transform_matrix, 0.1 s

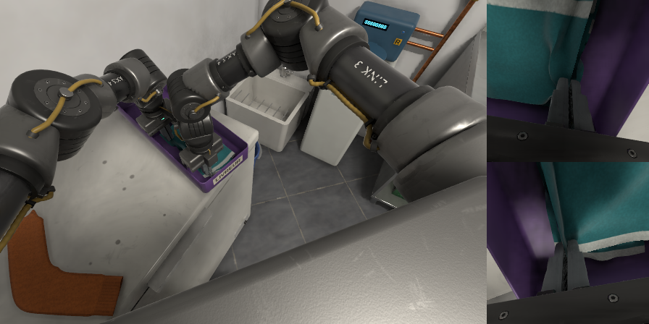R 498 -44 879, -1 0 -100, 44 -90 0, 3. L 666 40 880, 6 -6 -100, -44 89 -8, 2. Base. Camera 116 -22 1491, 51 -18 -84, -34 -94 0
right matrix: 0.897 0.442 -0.005 0.498 0.442 -0.897 -0.001 -0.044 -0.005 -0.001 -1.000 0.879; gripper: 0.003
left matrix: -0.894 -0.443 0.061 0.666 -0.447 0.893 -0.056 0.040 -0.029 -0.077 -0.997 0.880; gripper: 0.002
base: 0.000 0.000 0.000

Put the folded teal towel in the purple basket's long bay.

right matrix: 0.897 0.441 -0.004 0.496 0.441 -0.897 0.002 -0.043 -0.002 -0.003 -1.000 0.877; gripper: 0.004
left matrix: -0.894 -0.443 0.059 0.665 -0.446 0.894 -0.048 0.041 -0.031 -0.069 -0.997 0.878; gripper: 0.000
